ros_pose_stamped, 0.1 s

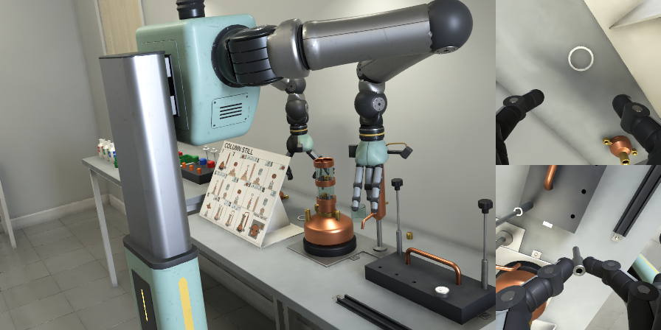R 370 -238 233, -4 -2 -100, -87 -48 5, 6, tips 0 -13 144, 23 81 144, 0 11 146, -23 83 144. L 526 248 162, 0 0 -100, -74 68 0, 66, tips 0 43 145, 23 -100 131, 0 -41 147, -23 -101 131. Base. Camera -519 -1119 674, 50 83 -26, 83 -54 -11
right_pose: {position: {x: 0.3702, y: -0.2385, z: 0.2333}, orientation: {x: 0.861, y: -0.509, z: -0.012, w: 0.022}}
right_gripper: {position: 0.0065}
right_thumb: {thumb_x: 0.0000, thumb_y: -0.0129, thumb_z: 0.1442}
right_index: {index_x: 0.0230, index_y: 0.0807, index_z: 0.1441}
right_middle: {middle_x: 0.0000, middle_y: 0.0113, middle_z: 0.1458}
right_ring: {ring_x: -0.0230, ring_y: 0.0832, ring_z: 0.1435}
left_pose: {position: {x: 0.5265, y: 0.2485, z: 0.1622}, orientation: {x: 0.402, y: -0.915, z: 0.001, w: 0.003}}
left_gripper: {position: 0.0660}
left_thumb: {thumb_x: 0.0000, thumb_y: 0.0428, thumb_z: 0.1450}
left_index: {index_x: 0.0230, index_y: -0.1003, index_z: 0.1313}
left_middle: {middle_x: 0.0000, middle_y: -0.0409, middle_z: 0.1466}
left_ring: {ring_x: -0.0230, ring_y: -0.1010, ring_z: 0.1307}
base: {forward: 0.0000, left: 0.0000, turn_left: 0.000}

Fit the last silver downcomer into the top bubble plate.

right_pose: {position: {x: 0.3764, y: -0.1906, z: 0.2705}, orientation: {x: 0.818, y: -0.574, z: -0.018, w: 0.023}}
right_gripper: {position: 0.0000}
right_thumb: {thumb_x: 0.0000, thumb_y: -0.0032, thumb_z: 0.1404}
right_index: {index_x: 0.0230, index_y: 0.0800, index_z: 0.1445}
right_middle: {middle_x: 0.0000, middle_y: -0.0035, middle_z: 0.1388}
right_ring: {ring_x: -0.0230, ring_y: 0.0885, ring_z: 0.1397}
left_pose: {position: {x: 0.5287, y: 0.2563, z: 0.1013}, orientation: {x: 0.422, y: -0.906, z: 0.002, w: -0.001}}
left_gripper: {position: 0.0663}
left_thumb: {thumb_x: 0.0000, thumb_y: 0.0433, thumb_z: 0.1450}
left_index: {index_x: 0.0230, index_y: -0.1036, index_z: 0.1280}
left_middle: {middle_x: 0.0000, middle_y: -0.0416, middle_z: 0.1466}
left_ring: {ring_x: -0.0230, ring_y: -0.1032, ring_z: 0.1285}
base: {forward: 0.0002, left: -0.0001, turn_left: 0.000}
